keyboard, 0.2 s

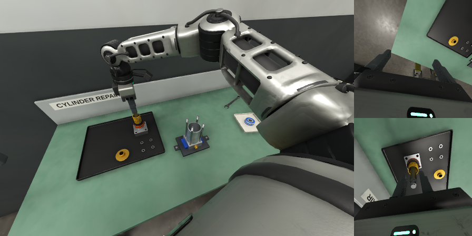R -184 321 386, 0 100 0, 35 0 -94, 32. L -409 224 77, 0 100 0, 84 0 54, 110. Base. Head -33 45. Camera 477, 0 71 71, 100 0 0

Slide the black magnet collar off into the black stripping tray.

R> r29 s1
